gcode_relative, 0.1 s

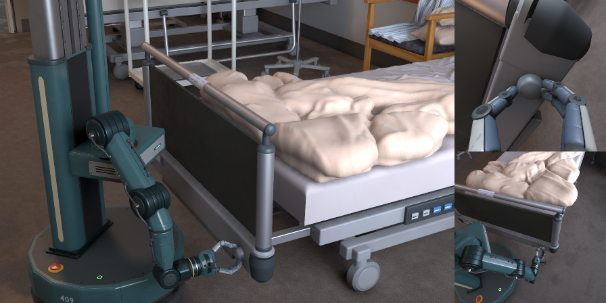R 483 -64 332, 71 71 1, 35 -35 -87, 34, tips 0 -25 121, 10 23 123, -10 23 123. Camera 976 -1602 1391, -29 87 -41, 95 32 0

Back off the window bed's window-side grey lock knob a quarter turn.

G91 G1 X0.2 Y0.2 Z0.8 A7.2 B7.2 C0.6 S18.8
